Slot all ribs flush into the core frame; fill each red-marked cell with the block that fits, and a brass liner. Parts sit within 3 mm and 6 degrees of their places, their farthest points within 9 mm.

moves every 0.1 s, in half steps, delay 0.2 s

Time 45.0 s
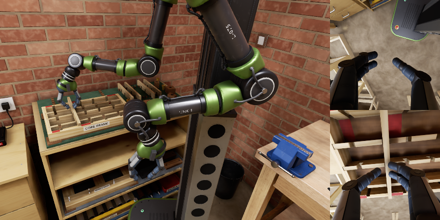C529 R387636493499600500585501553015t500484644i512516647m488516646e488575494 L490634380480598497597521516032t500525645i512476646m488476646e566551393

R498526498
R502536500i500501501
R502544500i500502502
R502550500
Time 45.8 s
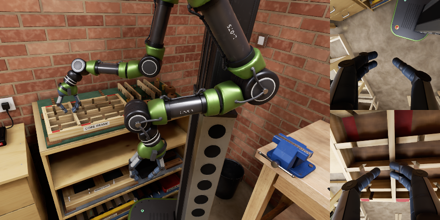C529 R385644492494600497585507552020t500481645i512519646m488518646e488575494 L490634380480598497597521516032t500525645i512476646m488476646e566551393

R504530500500500500500i500502502
R500516498m500503503
R496502498i500505504
R496498496m500505504
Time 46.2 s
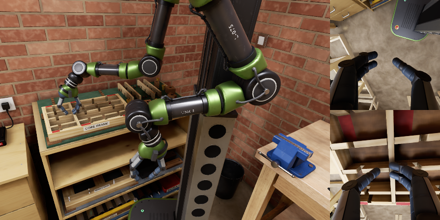C529 R386644492494600497585507552018t500481645i512516645m488516644e487575494 L491634380479598497596521516032t500525645i512476646m488476646e566551393

Ri500505503m500505503
hold
hold
hold
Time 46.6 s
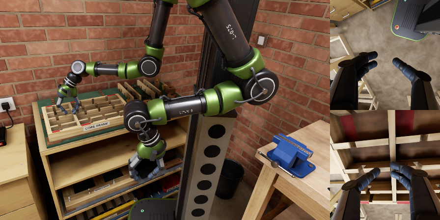C529 R385643491495600497585506552022t500481645i512520647m488520647e488575494 L490634380480598497597521516032t500525645i512476646m488476646e566551393

R511486511t500491501i500511501m500511501
R520470524i500513500m500513500
R539462557i500512500
R561466587t500496500i500502499m500502499
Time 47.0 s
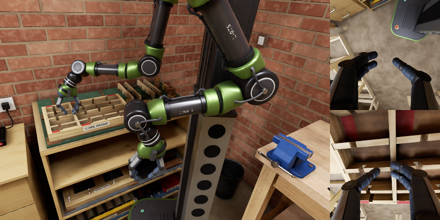C529 R386642493494600497585507552035t500475645i512527648m488527648e489575494 L490634380480598497597521516032t500525645i512476646m488476646e566551393

R580478612500500498500i500497499m500497499
R591488625502500498500t500499500
R591494631
R591498633504500496500
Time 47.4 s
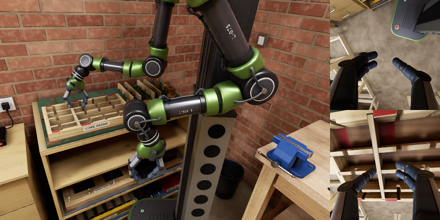C529 R397637509494600496585507552040t500471646i512529647m488529647e497576494 L490634380480598497597521516032t500525645i512476646m488476646e566551393

R593500633
R593500633
R593500633502500496500
R593500633504500496500
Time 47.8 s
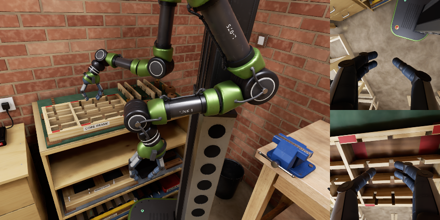C529 R411637530496600497585505552040t500471646i512528647m488528647e501576493 L490634380480598497597521516032t500525645i512476646m488476646e566551393

R594500635
R594500635504500496500
R592500635
R594500635502500496500
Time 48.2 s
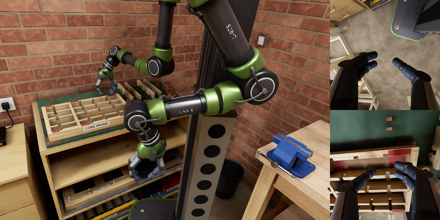C529 R424637549497600498585504552040t500471646i512528647m488528647e499576496 L490634380480598497597521516032t500525645i512476646m488476646e566551393

R594500635504500496500
R594500635
R589506629504500496500
R582514618502500496500
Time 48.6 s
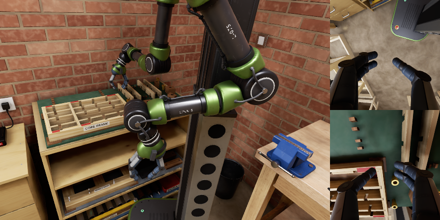C529 R441637573498600499585502552040t500471646i512528647m488528647e495575506 L490634380480598497597521516032t500525645i512476646m488476646e566551393

R561528587
R539538553
R518532525
hold
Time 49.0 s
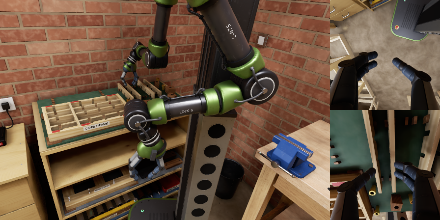C529 R452640589499600500585501552040t500471646i512528647m488528647e493572517 L490634381480598497597521516032t500525645i512476646m488476646e566551393

hold
hold
hold
hold
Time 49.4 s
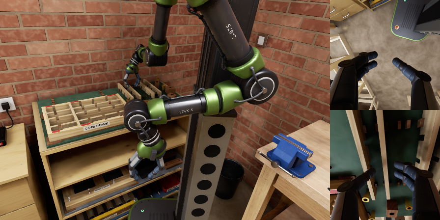C529 R453644591500600500585500552040t500471646i512528647m488528647e493572519 L490634380480598497597521516032t500525645i512476646m488476646e566551394

R502510498t500505500i500494500m500494500
R502522498
R502530498t500505500i500494500
R500530498t500505500i500494500m500494500
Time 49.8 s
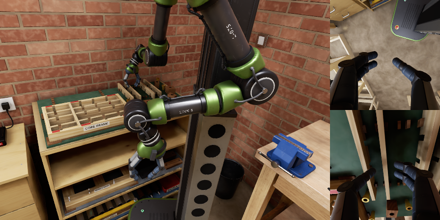C529 R453645591500600500585500552035t500473646i512526647m488525647e493572519 L490634380480598496597521516032t500525645i512476646m488476646e566551393

R500526498t500505500i500494500m500494500
R500520498t500505500i500494500m500494500
Rt500505500i500494500m500494500
Rt500505500i500494500m500494500
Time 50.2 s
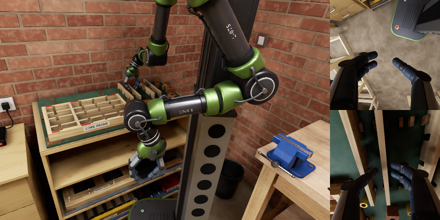C529 R453650591500600500585500552020t500480646i512518647m488518647e493571520 L490634380480598496597521516032t500525645i512476646m488476646e566551393

Rt500505500i500494500m500494500
Rt500505500i500494500m500494500
Rt500505500i500494500m500494500
Rt500507497i500494497m500495497
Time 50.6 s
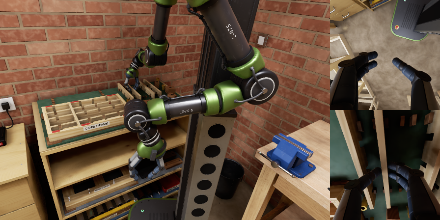C529 R453651591500600500585500552010t500485646i512512647m488512647e493571520 L490634380480598496597521516032t500525645i512476646m488476646e566551393

Rt500519490i500485492m500485492
Rt500530482i500476487m500477487
Rt500531480i500474486m500474486
R500496498i500473486
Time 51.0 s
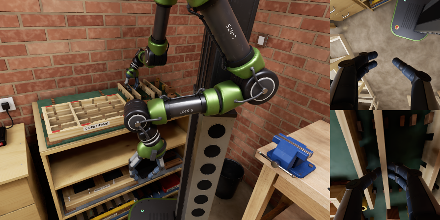C529 R453651591500600500585500552006t500488645i512511647m488511646e493571520 L490634381480598496597521516032t500525645i512476646m488476646e566551393

R500482498
R500464496t500529482i500473485
R495430486
R488404471
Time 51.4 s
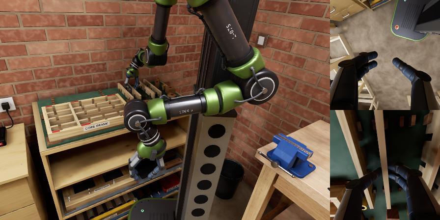C529 R453649591500600500585500552005t500488644i512511647m488511646e493572520 L490634381480598496597521516032t500525645i512476646m488476646e566551393

R470400434502500498500
R455412397502500496500
R441442366502500496500
R433466349502500496500
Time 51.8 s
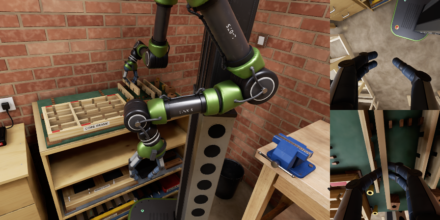C529 R448633580501600501585498552005t500488644i512511647m488511646e494574511 L490634381480598496597521516032t500525645i512476646m488476646e566551393

R431486343502500496500
R430494339502500496500
R430498339502500496500
R430500339502500498500
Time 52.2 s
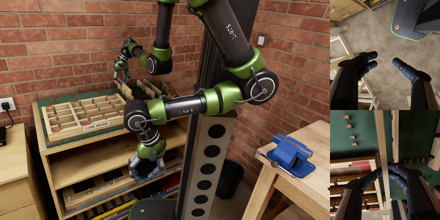C529 R437630555504600503585495552005t500488644i512511647m488511646e500576495 L490634380480598496597521516032t500525645i512476646m488476646e566551393

R431500341502500498500
R429502341502500498500
R431506345502500498500
R434512357
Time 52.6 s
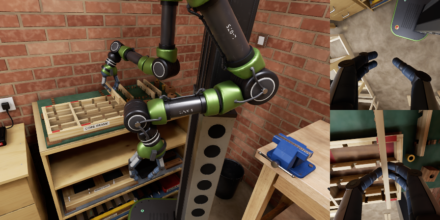C529 R425630530507600505585492552005t500488644i512511647m488511646e507575488 L490634380480598497597521516032t500525645i512476646m488476646e566551393

R450526388
R466536425
R483532459
hold
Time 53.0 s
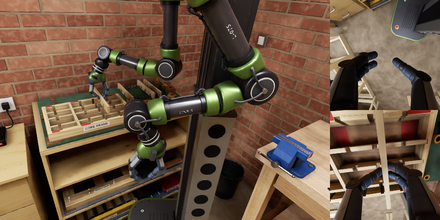C529 R418634512507600505585491552005t500489644i512511647m488511646e510575490 L490634380480598497597521516032t500525645i512476646m488476646e566551393

R498508494
hold
hold
hold
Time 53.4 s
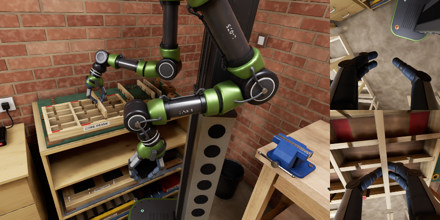C529 R417636511507600505585492552005t500489644i512511647m488511646e510575490 L490634380480598497597521516032t500525645i512476646m488476646e566551393

R500502500t500528483m500473485
R498504502
R498506502
R500508502
R500510500
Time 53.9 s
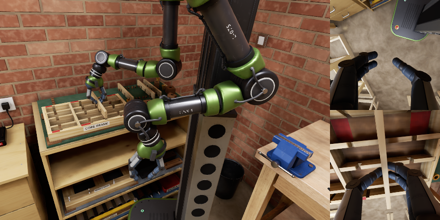C529 R417637511507600505585492552005t500488644i512511647m488511646e509575490 L490634380480598497597521516032t500525645i512476646m488476646e566551393

R502514500
R502518498
R502520500
R502526500
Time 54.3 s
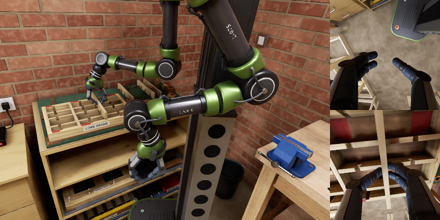C529 R417639511507600505585492552005t500489644i512511647m488511646e509575490 L490634380480598497597521516032t500525645i512476646m488476646e566551393

R500528500
R500528500
R498524502
hold
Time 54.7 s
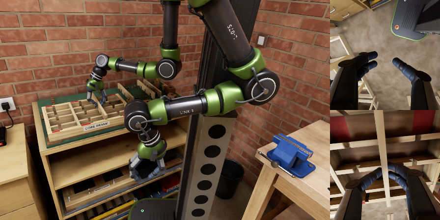C529 R417641511506600505585492552005t500489644i512511646m488511646e509575490 L490634380479598497597521516032t500525645i512476646m488476646e566551393

hold
Rt500529482i500474486m500474486
hold
hold
Rt500515493i500486494m500486494
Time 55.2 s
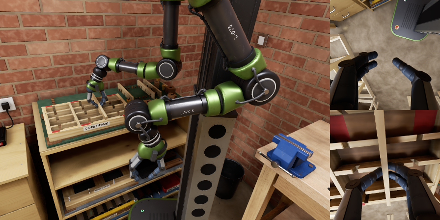C529 R417642511506600505585492552005t500489643i512511646m488512646e509575490 L490634380479598497597521516032t500525645i512476646m488476646e566551393

R500510504t500499500i500499500m500499500
R500492504t500498500i500501500m500501500
R500472502t500497500i500502500m500502500
R496458498498500502500t500497500i500503500m500503500
R494456495497500506500t500495501i500506500m500506500
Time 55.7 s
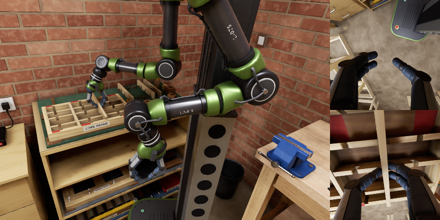C529 R417641511507600505585492552010t500486644i512513647m488513647e509575490 L490634380480598497597521516032t500525645i512476646m488476646e566552393

R487470489491500515500
R483484485486500521500
R483496487488500519500t500498501
R487506491489500515500
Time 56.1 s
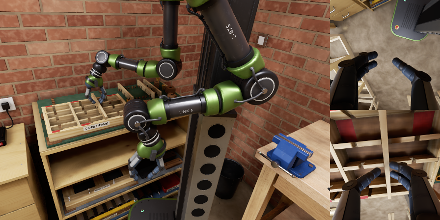C529 R414635510499600500585501552020t500481645i512519647m488519647e511575490 L490634380480598497597521516032t500525645i512476646m488476646e566551393

R494518497
R498528498
R500536500
R500544498
